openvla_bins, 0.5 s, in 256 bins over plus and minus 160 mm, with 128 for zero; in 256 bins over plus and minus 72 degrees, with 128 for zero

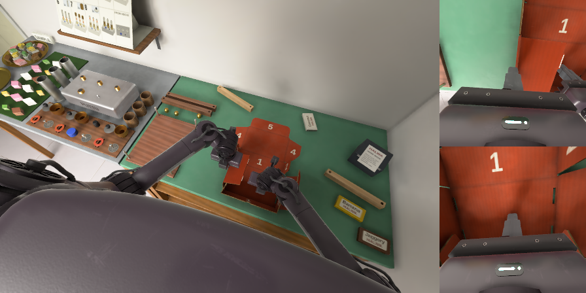R 170 162 860, 2 26 97, 93 34 -11, 0. L 29 77 828, 4 42 90, 93 31 -18, 0. Base. Camera 840, 0 -51 -86

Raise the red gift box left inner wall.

127 128 128 128 128 128 0 76 97 135 129 136 143 0 128 128 128
